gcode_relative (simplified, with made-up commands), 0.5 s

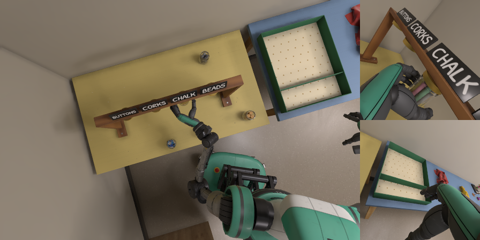R 445 -220 352, 0 0 -100, 100 0 0, 96, tips 15 -12 123, 21 106 124, 4 106 125, -13 107 122, -28 104 102. L 488 477 282, 96 21 -18, 21 -98 -1, 67, tips 15 -6 125, 21 -88 125, 4 -88 126, -13 -88 122, -27 -86 110. Base. Camera 327 463 1247, 7 2 -100, 14 -99 -1

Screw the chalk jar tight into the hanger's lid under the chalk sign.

T2 G91 G1 X-0.8 Y0.3 Z2.1 A0.1 B-0.2 C-27.5 S59.4
T2 M100 (thumb) -0.4 -4.7 0.0
T2 M100 (index) 0.0 5.6 0.0
T2 M100 (middle) 0.0 5.5 0.0
T2 M100 (ring) 0.0 4.6 0.0
T2 M100 (little) -0.3 3.4 -0.2
